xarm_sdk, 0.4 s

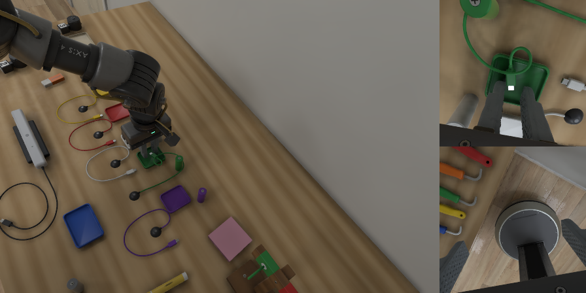R 456 26 1055, 0 0 -100, 0 -100 0, 110. L 281 744 820, 0 0 -100, -60 -80 0, 20. Camera 479 350 1487, -3 58 -82, 96 25 15
right.set_servo_cartesian([456.3, 25.8, 1054.8, 179.9, 0.0, 0.0])
right.set_gripper_position(850)
left.set_servo_cartesian([281.2, 743.6, 820.4, -179.9, -0.1, -37.0])
left.set_gripper_position(154)

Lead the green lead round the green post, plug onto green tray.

right.set_servo_cartesian([456.1, 25.5, 1055.0, 179.9, 0.0, 0.0])
left.set_servo_cartesian([279.0, 739.6, 883.6, -179.9, -0.1, -37.0])
